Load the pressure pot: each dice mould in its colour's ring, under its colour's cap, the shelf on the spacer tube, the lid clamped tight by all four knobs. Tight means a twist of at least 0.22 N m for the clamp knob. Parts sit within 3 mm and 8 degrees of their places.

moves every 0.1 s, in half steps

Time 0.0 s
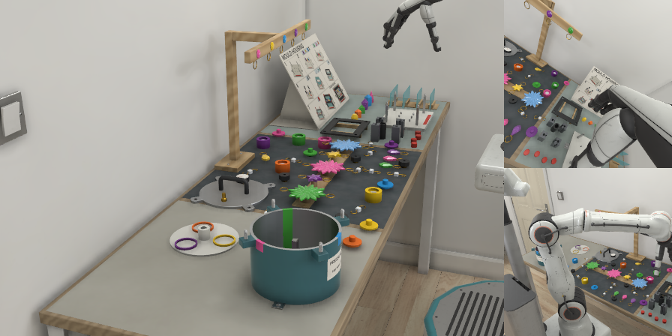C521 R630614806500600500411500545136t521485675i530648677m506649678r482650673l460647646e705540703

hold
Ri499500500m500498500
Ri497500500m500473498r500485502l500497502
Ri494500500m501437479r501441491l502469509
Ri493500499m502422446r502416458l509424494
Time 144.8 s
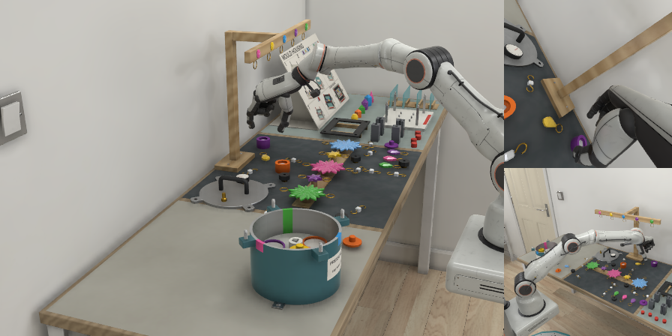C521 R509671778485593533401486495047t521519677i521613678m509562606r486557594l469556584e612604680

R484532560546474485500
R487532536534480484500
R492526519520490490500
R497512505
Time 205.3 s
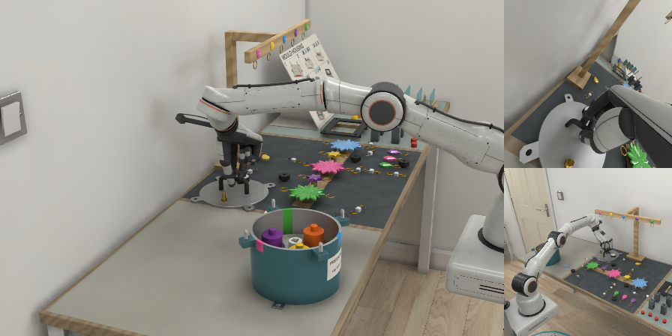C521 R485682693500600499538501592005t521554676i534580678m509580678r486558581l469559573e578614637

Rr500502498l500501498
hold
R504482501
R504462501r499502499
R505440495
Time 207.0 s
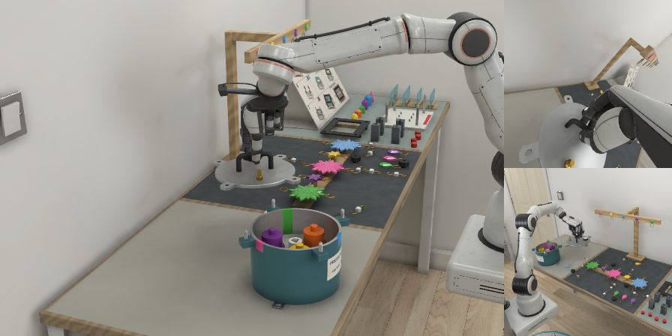C521 R502643636498600502477497597005t521554676i534581678m509580678r485561579l469560572e616570614

R539456385500450500500
R540460383500448500500
R539466385498448500500
R540470383498446500500
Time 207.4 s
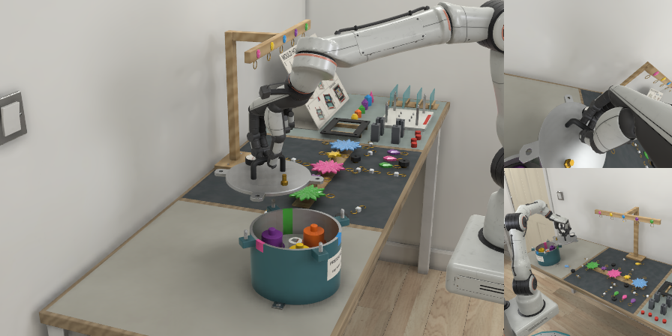C521 R509637614498600503446497584005t521554676i534581678m509580678r485561579l469560572e633564612

R541472384498446500500
R541476386498446500500
R540484390498448500500
R539494396498452500500
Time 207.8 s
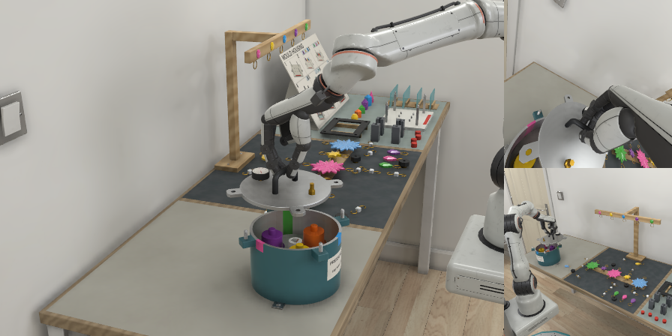C521 R519633586497600503414496552005t521554676i534581678m509581678r485561579l469560572e645561613

R530508422498464502500
R518520449498476502500t502520493i498489496
R509532477498488500500
R503536495
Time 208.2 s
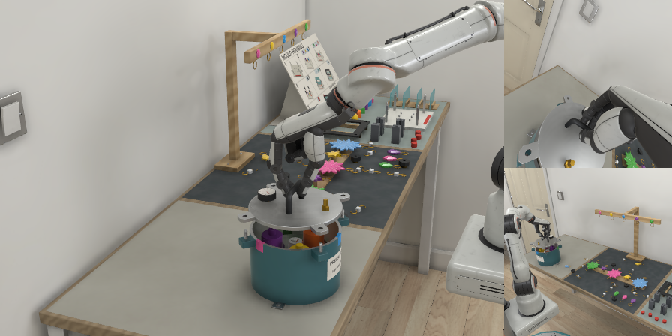C521 R523639576497600503407496538005t522554676i534581678m509581678r485561579l469560572e649561613

R500522502
R499504504
hold
hold
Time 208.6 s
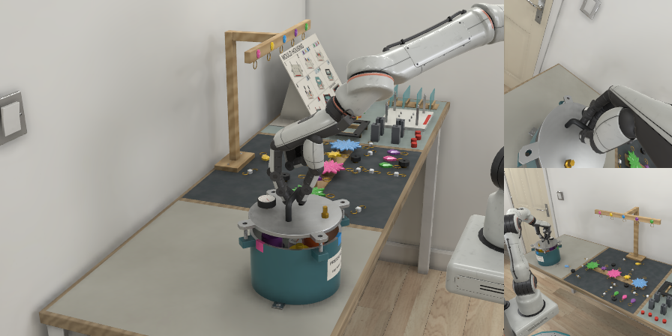C521 R522643576497600502407497538005t521554676i534581678m509580678r485561579l469560572e648561613

hold
hold
hold
R502494500
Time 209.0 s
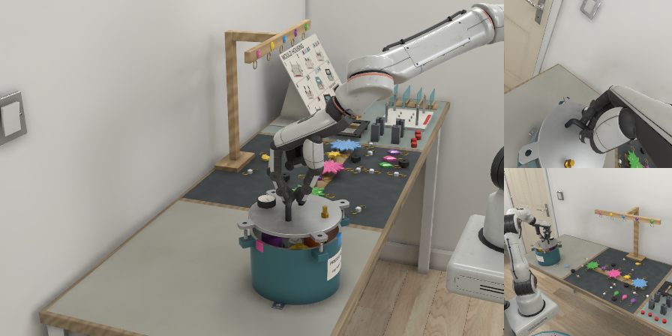C521 R522643576497600502407497538005t521554676i534580678m509580678r485561579l469560572e648561613

hold
hold
R504498503498500502500
R503500505496498501500
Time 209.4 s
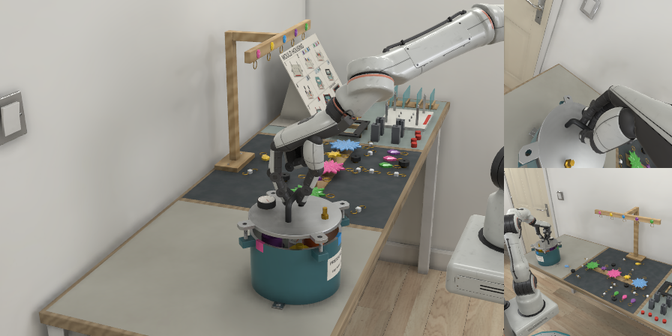C521 R522643576497600501407497538005t521554676i534581678m509580678r485561579l469560572e648561613

R504500503
R502498500
hold
R504496501
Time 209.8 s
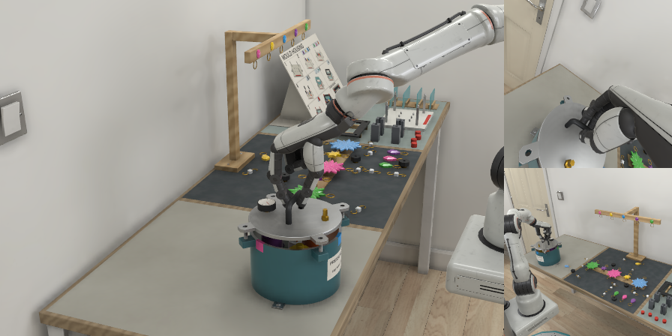C521 R522644576497600500407497537005t521554676i534581678m509580678r485561579l469560572e648561613

R505494503
R504494503498498500500
R501494504
R499494504500502500500
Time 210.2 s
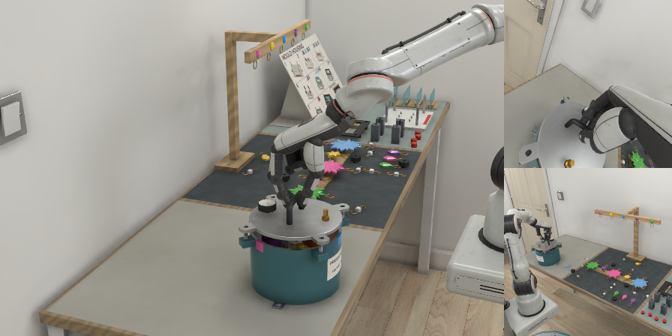C521 R523645577497600499407498536005t522554676i534581678m509580678r485561579l469560572e649561614

R500494502500504502500
R500494500500504502500
R502494500
R502494498502498500500
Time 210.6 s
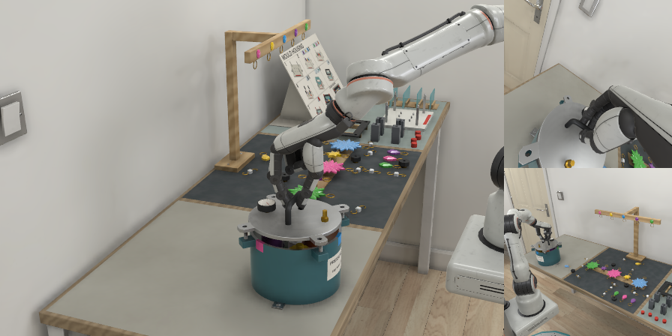C521 R522645576497600499408497538005t521554676i534580678m509580678r485561579l469560572e648561613

R502496498500494500500
R504496499500494500500
R504494503500502500500
R504494503500508502500
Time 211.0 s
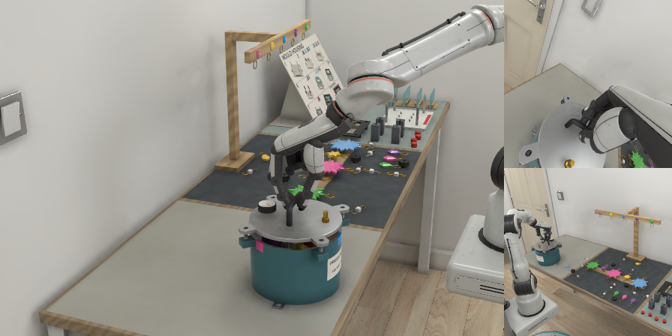C521 R523645576497600500407497538005t521554676i534580678m509581678r485561579l469560572e648561613

R502496502500504502500
R502496502500498500500
hold
hold
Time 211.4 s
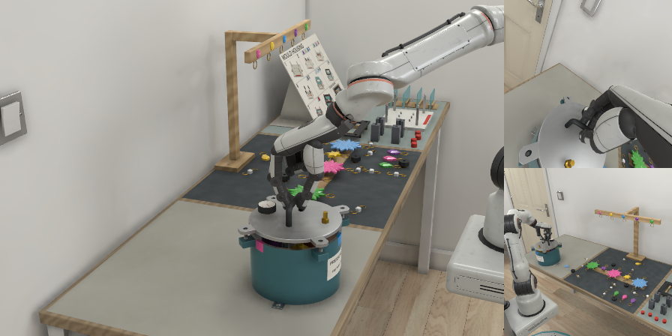C521 R523646576497600500407497538005t521554676i534580678m509580678r485561579l469560572e648561613

hold
R502506500
R502518500
R502516500
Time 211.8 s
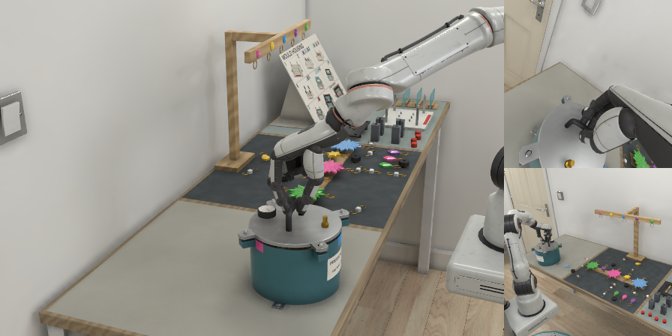C521 R522649576497600500407497538005t521554676i534581678m509580678r485561579l469560572e648561613

R502504502t501520493i497488495
hold
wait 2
R504498501t501510497i499494498m500494498
Rt501500500i501500500m500499500
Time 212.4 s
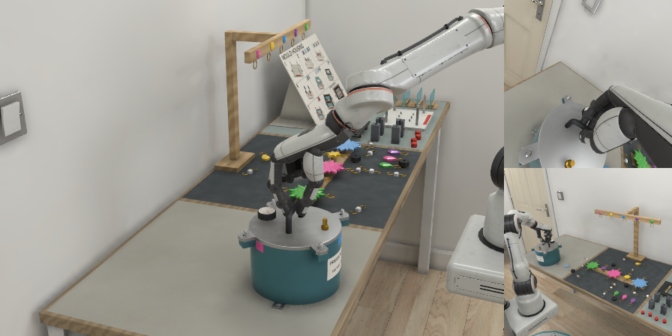C521 R522650576497600500407497538005t521554676i533580678m509580678r485561579l469560572e647561613

Rt500499500i500501500m500501500
Rt500498500i500501500m500502500
R502498502t500498500i499502500
Rt500498500i500502500m500503500
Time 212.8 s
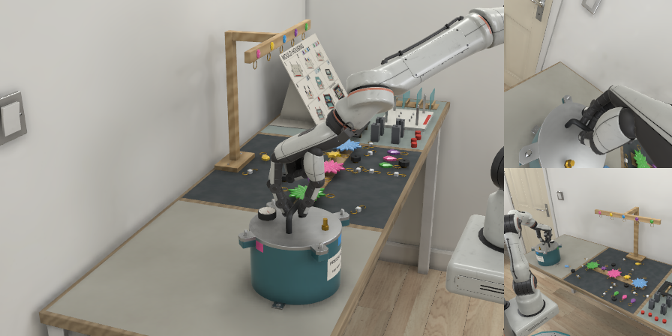C521 R523650576497600500407497538010t521551677i534582678m509583679r485561579l469560572e647561613

Rt500491500i500509500m500508500r500498505l501498505
Rt500486500i500514500m500513500
Rt500485500i500514500m500514499r500497510l501497508
Rr500499506l500499505
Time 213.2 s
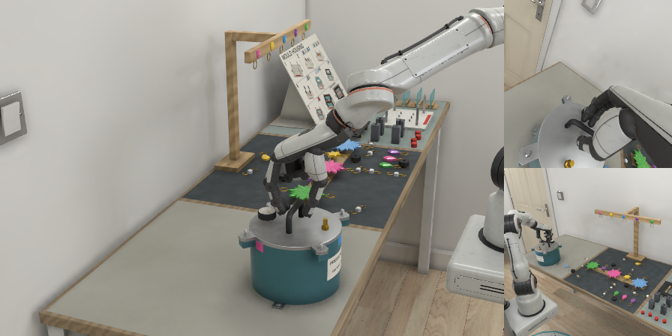C521 R522650576497600500407497538036t521538677i533596678m509595678r486559585l469557577e647561613

Rr500501505l500500504
Rm500501500r500500503l501500502
Rr500500503l501500502
Rl501500502
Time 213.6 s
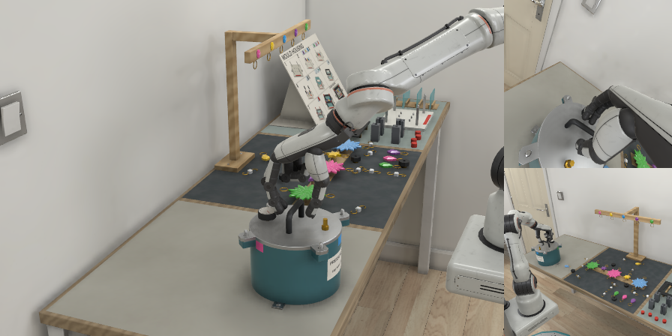C521 R523650576497600500407497538044t521534677i534599678m509599678r486558592l469557582e647561613

Rr500499502l500500502
hold
R502488500r500499501l501499501
R502468500l501499501
R502454500
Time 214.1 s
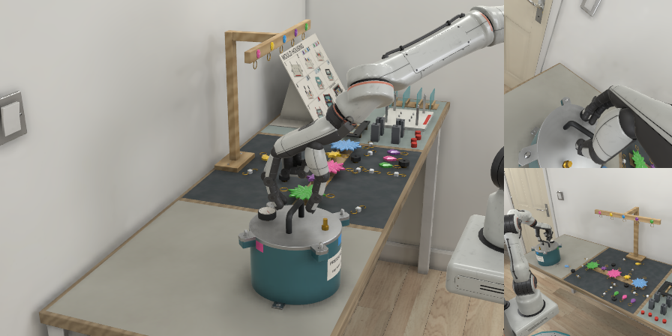C521 R523645576496600500407497538044t521534677i534599678m509599678r486557593l470556584e648561613

R502452502
R502464502
R502484502
hold
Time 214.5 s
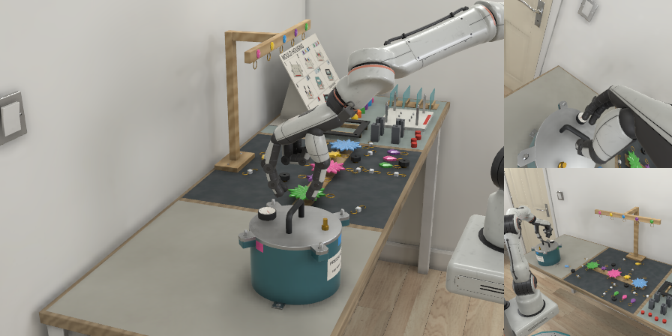C521 R523640576497600499407497538044t521534677i534599678m509599678r486557594l470556584e649561614

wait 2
R502498500
Rt500499500i500503501m500499500
Rt500488502i498515503m499489495
Rt500472503i495527503m498473470
Rt501460500i491539499m499464443
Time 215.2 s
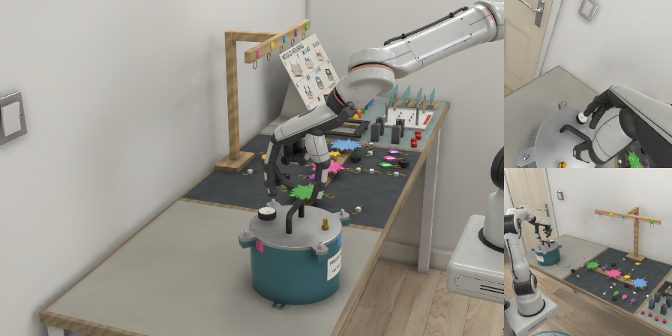C521 R523640576497600500407497538057t521522679i532614681m508586669r486557594l470556584e649561614

Rt501468498i492533496m501476440
Rt500476496i493521495m501493464
Rm501498487
Rm500500493
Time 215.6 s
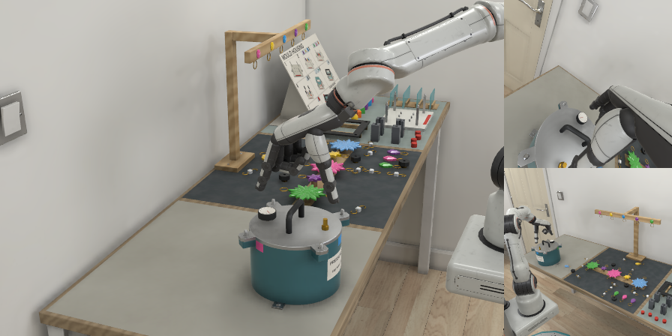C521 R523640576497600500407497538097t521485675i522645677m508562611r486557594l470556584e649561614

Ri499503499
R502502519500498498500t500506502i499494501
R501508547500494492500t500512502i499488501
R500512580499492485500t500512501i500489501
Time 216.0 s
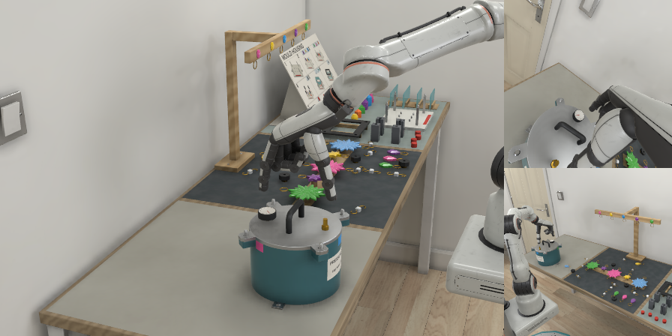C521 R523641583501600500406501535085t521493677i521636679m508562605r486557594l470556584e650561614

R501518608499492484500t500511500i500490500
R502520625497490483500t500509499i500490499
R501522631497490483500t500511500i500489500
R500522633497488485500t500512500i500489500
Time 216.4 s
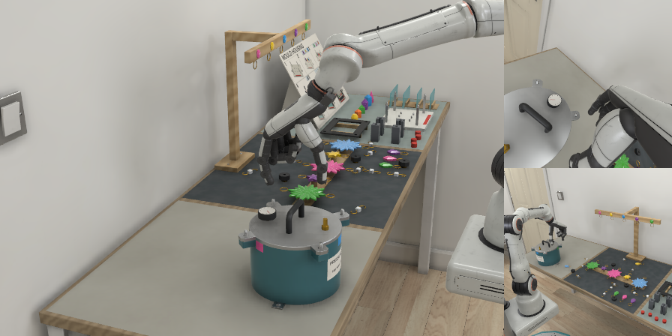C521 R523645606513599498405513528068t521504677i521625678m508562605r486557594l470556584e649561617

R501524631496488489500t500512500i500488500
R502524633496488491500t500511500i500489500
R502524633495486493500t500510500i500488500
R502524633495484495500t500510500i500495500
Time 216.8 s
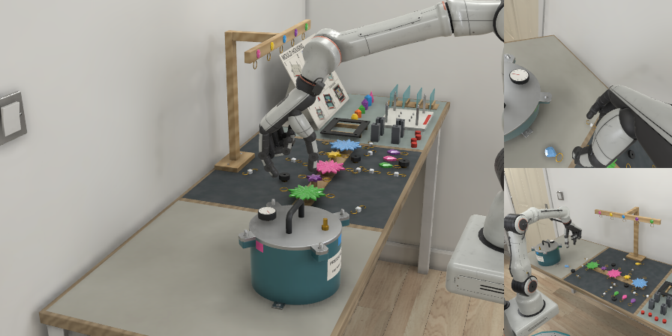C521 R523651637522597494404522516045t521519677i521609678m508562605r486557594l470556584e643561620

R502522631496482497500t500502500i500499500
R501522631496480499500t501507499i501491499m500500499r500500499l500500499
R501524629495478503500t499500500i500498500m500500501r500500501l500500501
R502524631496476507500t500501500m500500501
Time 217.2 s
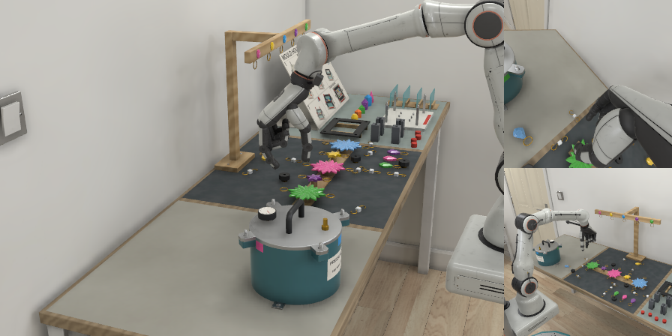C521 R523657665522597493403522500038t521524676i522605678m508562605r486557594l469555584e632564629

R503524629498476510500t499501500r500500501l501500501
R503524629500474512500
R504526625499472514500
R503530627502470519500
